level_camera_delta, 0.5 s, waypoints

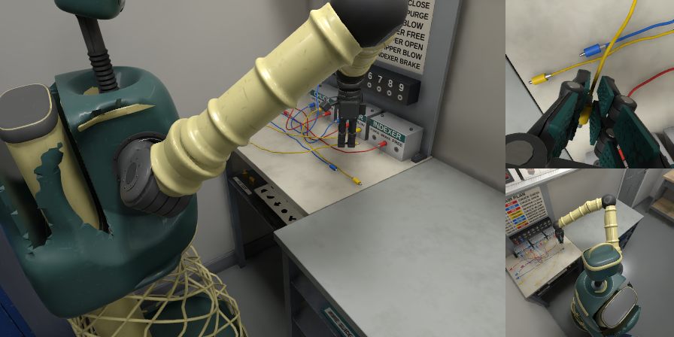R 240 610 1024, 0 100 -1, 18 1 98, 12. Base. Camera 1585, -5 56 83, 100 9 0

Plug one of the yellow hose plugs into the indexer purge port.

R557539574500427499488
